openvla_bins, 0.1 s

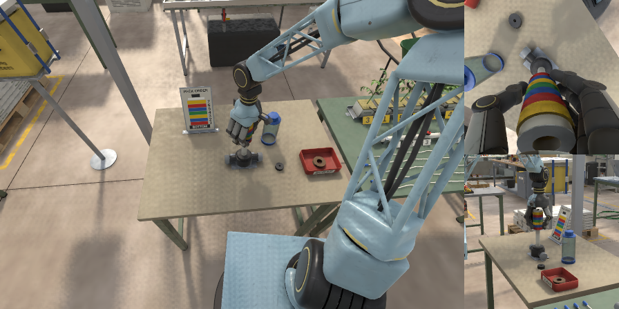R 54 -78 840, -1 60 80, -70 57 -43, 52, tips 0 -37 175, 30 24 177, 0 38 179, -30 23 176. Camera 827, 0 -58 -82

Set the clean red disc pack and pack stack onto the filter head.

128 133 135 128 128 128 63 128 128 128 128 128 128 128 128 128 128 128 128
